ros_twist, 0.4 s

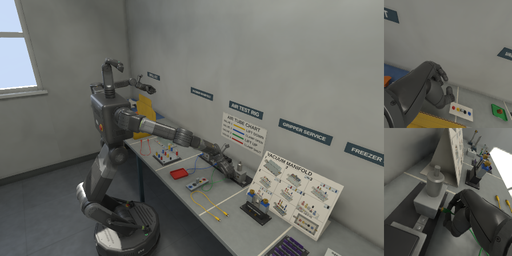R 557 -553 35, 32 0 -95, -1 -100 0, 0, tips 16 37 105, 19 57 108, 7 45 62, -10 43 56, -22 42 50. L 514 444 371, 39 -66 -64, -86 -50 -1, 7, tips 18 -31 107, 18 -63 108, 6 -43 74, -10 -41 66, -21 -39 60. Base. Camera -371 -1340 924, 55 73 -41, 81 -59 3

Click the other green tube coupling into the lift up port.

right_twist: {linear: {x: 0.019, y: 0.006, z: 0.004}, angular: {x: 0.00, y: 0.00, z: 0.00}}
right_gripper: {position: 0.000}
right_thumb: {thumb_x: 0.000, thumb_y: 0.000, thumb_z: 0.000}
right_index: {index_x: 0.000, index_y: 0.000, index_z: 0.000}
right_middle: {middle_x: 0.000, middle_y: 0.000, middle_z: 0.000}
right_ring: {ring_x: 0.000, ring_y: 0.000, ring_z: 0.000}
right_little: {little_x: 0.000, little_y: 0.000, little_z: 0.000}
left_twist: {linear: {x: -0.002, y: 0.000, z: 0.001}, angular: {x: 0.00, y: 0.00, z: 0.00}}
left_gripper: {position: 0.008}
left_thumb: {thumb_x: 0.000, thumb_y: 0.000, thumb_z: 0.000}
left_index: {index_x: 0.000, index_y: 0.000, index_z: 0.000}
left_middle: {middle_x: 0.000, middle_y: 0.000, middle_z: 0.000}
left_ring: {ring_x: 0.000, ring_y: 0.000, ring_z: 0.000}
left_little: {little_x: 0.000, little_y: 0.000, little_z: 0.000}
cmd_vel: {linear: {x: 0.000, y: 0.000}, angular: {z: -0.002}}
